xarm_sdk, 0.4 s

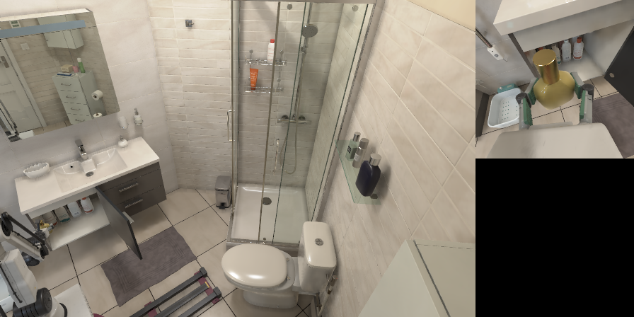R 613 -144 762, 86 -21 -47, -24 -97 0, 63. Base. Camera -1127 -357 2299, 60 -51 -62, -64 -77 1
arm.set_servo_cartesian([613.4, -144.2, 761.7, -179.7, -62.2, -13.9])
arm.set_gripper_position(426)
base.move(0.0, 0.0, 0.0)

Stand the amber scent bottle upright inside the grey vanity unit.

arm.set_servo_cartesian([612.9, -143.9, 754.4, -179.7, -62.3, -13.9])
arm.set_gripper_position(363)
base.move(0.0, -0.1, 0.0)
